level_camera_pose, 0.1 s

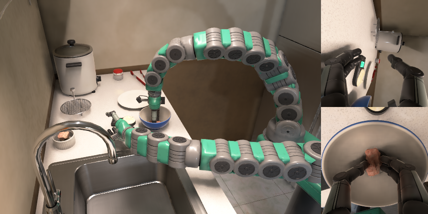R -22 693 969, 0 100 0, 4 0 100, 25, tips 0 -22 145, 12 20 147, -12 20 147. L -214 644 889, -61 20 76, -13 -98 16, 60, tips 0 39 146, 12 -38 147, -12 -38 147. Camera 718, 0 53 85, 100 -1 0
R494673492500600500504500600025t500500500i500500500m500500500 L446661472439520576487402516060t500500500i500500500m500500500

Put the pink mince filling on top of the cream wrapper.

R495673492500600500504500600021t500503499i500498499m500498499 L446661472439520576487402516061
